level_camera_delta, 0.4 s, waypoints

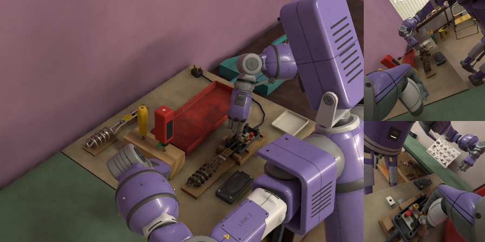R 209 1022 1169, 0 100 -1, -32 -1 -95, 1, tips 15 36 124, 16 61 125, 6 44 70, -10 41 62. L -38 945 829, 0 100 0, -49 0 -87, 0, tips 21 -44 80, 17 -46 124, 6 -44 75, -10 -40 66. Base. Camera 1926, 1 64 77, 100 -2 0

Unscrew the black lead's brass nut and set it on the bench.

R501500498499430500499t502514495i503484494m500500495r500501495 L500500500500500500500t500500499i499499501m500500501r500500501 B500500500
